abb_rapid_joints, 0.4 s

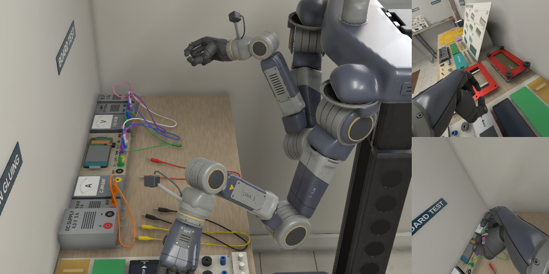R joints -78 40 51 141 -66 -78 71, 435 -194 332, 89 19 -42, 21 -98 0, 10, tips 18 29 107, 18 65 108, 7 43 74, -10 40 66, -21 39 59. L joints 22 28 0 103 -22 -96 59, 495 440 133, 35 -6 -94, -12 -99 2, 6, tips 17 -32 106, 18 -62 108, 6 -44 74, -10 -40 66, -22 -39 59. Torso joints 614. Base. Camera 430 1225 999, -3 -83 -55, -100 3 1
T_ROB_R: MoveAbsJ [-78.0,40.5,51.0,141.0,-65.6,-77.9,70.9], vmax, fine, tool0;
T_ROB_R: g_MoveTo 10.3;
T_ROB_R: Set_thumb [17.7,29.0,106.6];
T_ROB_R: Set_index [17.8,65.3,107.7];
T_ROB_R: Set_middle [6.6,43.2,74.3];
T_ROB_R: Set_ring [-9.7,40.0,66.2];
T_ROB_R: Set_little [-21.4,39.4,59.3];
T_ROB_L: MoveAbsJ [22.5,28.5,-0.4,103.1,-22.2,-95.7,58.6], vmax, fine, tool0;
T_ROB_L: g_MoveTo 6.0;
T_ROB_L: Set_thumb [17.5,-31.9,106.0];
T_ROB_L: Set_index [18.1,-62.1,108.0];
T_ROB_L: Set_middle [6.2,-43.6,74.4];
T_ROB_L: Set_ring [-9.8,-40.2,66.2];
T_ROB_L: Set_little [-21.6,-39.1,59.4];
Set_torso [614.4];
Set_base [0.0,0.0,0.0];

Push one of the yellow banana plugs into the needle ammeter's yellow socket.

T_ROB_R: MoveAbsJ [-78.4,40.5,50.6,140.7,-66.3,-78.0,71.3], vmax, fine, tool0;
T_ROB_R: Set_thumb [17.7,28.7,106.6];
T_ROB_R: Set_index [17.8,65.2,107.7];
T_ROB_R: Set_middle [6.6,43.3,74.4];
T_ROB_R: Set_little [-21.2,39.3,58.6];
T_ROB_L: MoveAbsJ [22.8,28.5,-0.3,102.8,-21.9,-95.4,58.5], vmax, fine, tool0;
T_ROB_L: g_MoveTo 6.2;
T_ROB_L: Set_thumb [18.1,-31.0,106.5];
T_ROB_L: Set_index [18.1,-62.3,108.1];
T_ROB_L: Set_middle [6.0,-43.6,74.7];
T_ROB_L: Set_ring [-9.9,-40.3,66.6];
T_ROB_L: Set_little [-21.2,-38.8,60.3];
Set_base [-1.8,-108.7,0.0];
